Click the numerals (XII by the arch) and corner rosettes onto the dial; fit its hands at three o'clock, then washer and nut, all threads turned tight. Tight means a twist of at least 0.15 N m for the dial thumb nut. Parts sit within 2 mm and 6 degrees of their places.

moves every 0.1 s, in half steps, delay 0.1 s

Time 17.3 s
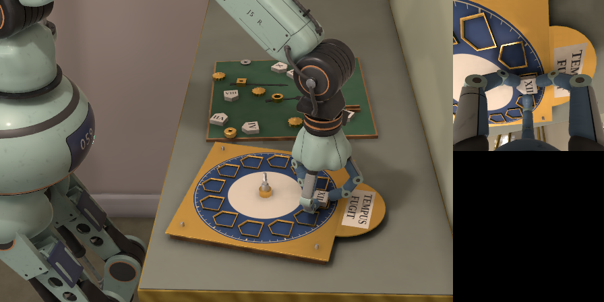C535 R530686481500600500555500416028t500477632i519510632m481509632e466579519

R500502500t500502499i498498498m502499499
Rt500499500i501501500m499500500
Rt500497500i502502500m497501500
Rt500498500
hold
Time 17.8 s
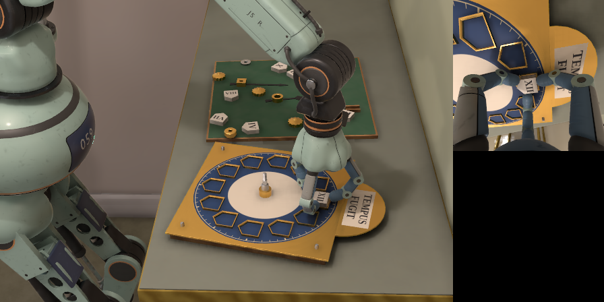C535 R530687481500600500555500416032t500475632i521511632m479510632e466579519

Rm499502500
hold
Ri501501501
Rm500501501
hold
R500498500
R500492500
R500486500
R499486502
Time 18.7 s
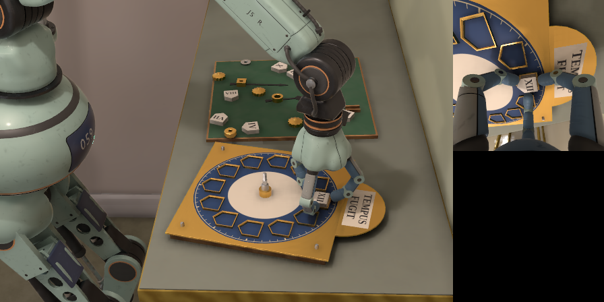C535 R530685481500600500555500416035t500474632i522513633m478512633e466578519

R497490501
hold
R500498500
Rt500506501i495497500m506497500
Rt500512501i489494500m511494500
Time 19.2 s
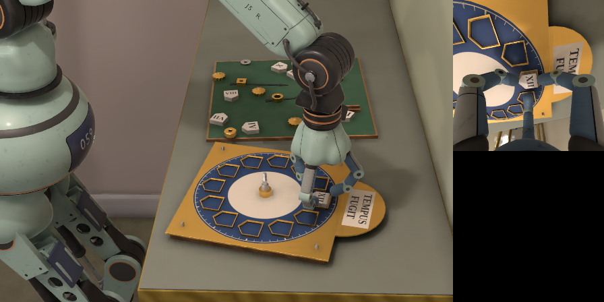C535 R530684481500600500555500416034t500475632i522512633m478512633e466577519

Rt500511501i489494500
Rt500500499i498499498m502499498
Rt500502497i495497496m506497496
Rt500499499i498499499m502499499
Rt500503499i494497498m505497498
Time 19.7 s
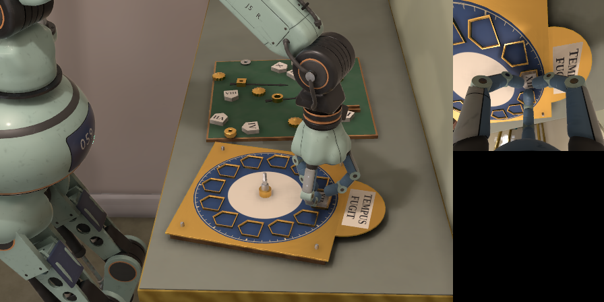C535 R530683481500600500555500416012t500484631i512507631m489507631e466577519

Rt500505498i492496496m507496496
Rt500507496i491495494m509495494
Rt500499501i502501502m498501502
Rt500500501i499500501m501500500
R500506500t500498502i502502503m498502502
